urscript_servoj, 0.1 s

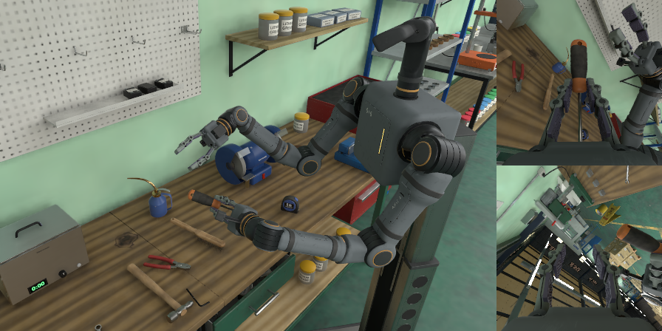R joints 29 1 103 43 -66 -78, 676 -82 1337, 75 62 -25, -57 41 -71, 50. L joints 17 0 94 71 -70 -6, 597 15 1221, 43 -89 -17, -41 -36 84, 26. Torso joints 930. Camera 717 965 1931, -18 -84 -51, -98 20 3
servoj([0.4986, 0.0199, 1.7897, 0.7564, -1.1511, -1.3659]) # right
rq_move(134) # right
servoj([0.2881, 0.0014, 1.6449, 1.2320, -1.2208, -0.0963]) # left
rq_move(193) # left
set_torso([0.930])

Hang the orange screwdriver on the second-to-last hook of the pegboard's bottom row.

servoj([0.5187, 0.0410, 1.7952, 0.8595, -1.1408, -1.5674]) # right
servoj([0.3042, -0.0029, 1.7461, 1.2626, -1.1701, 0.1598]) # left
rq_move(255) # left
